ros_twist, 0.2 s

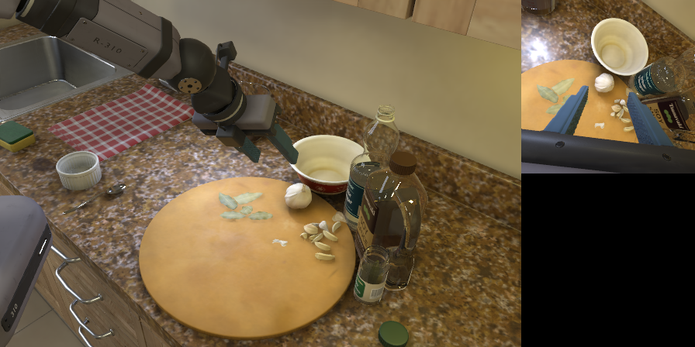R 526 252 175, 45 39 -81, 85 -45 26, 65. Camera 470 -424 655, 4 79 -61, 100 -4 1

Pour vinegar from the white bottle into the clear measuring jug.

twist: {linear: {x: 0.099, y: 0.039, z: 0.002}, angular: {x: 0.31, y: -0.30, z: -0.56}}
gripper: {position: 0.065}
